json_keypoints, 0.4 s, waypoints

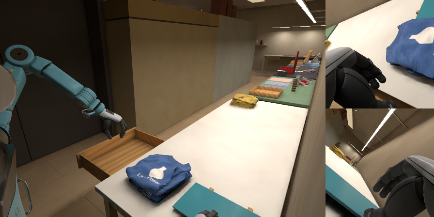R 632 -262 860, 70 22 -68, 65 19 74, 32, tips 15 24 124, 21 70 125, 4 70 125. L 516 237 995, 1 -1 -100, -97 26 -1, 34, tips 15 -22 124, 21 -72 125, 4 -72 125. Base. Camera 290 -551 1413, 50 80 -34, 85 -53 -1
{"right": {"points": [547.2, -287.8, 940.9, 614.9, -266.6, 840.8, 648.4, -256.7, 878.9], "thumb": [14.9, 23.7, 124.4], "index": [21.0, 70.5, 125.4], "middle": [4.1, 70.4, 125.2]}, "left": {"points": [514.5, 237.9, 1114.7, 489.5, 244.0, 994.5, 541.8, 229.8, 995.1], "thumb": [15.4, -22.4, 124.2], "index": [20.9, -71.7, 125.1], "middle": [3.7, -71.6, 124.7]}, "base": [0.0, 0.0, 0.000]}

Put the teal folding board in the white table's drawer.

{"right": {"points": [545.5, -289.8, 914.2, 617.5, -267.9, 817.2, 649.5, -258.2, 857.0], "thumb": [15.0, 23.3, 124.5], "index": [21.0, 70.7, 125.3], "middle": [4.1, 70.6, 125.3]}, "left": {"points": [514.6, 237.8, 1114.8, 489.5, 244.0, 994.5, 541.9, 229.9, 995.1], "thumb": [15.6, -22.3, 124.1], "index": [21.0, -71.9, 125.2], "middle": [4.1, -71.9, 124.8]}, "base": [0.1, 0.0, 0.000]}
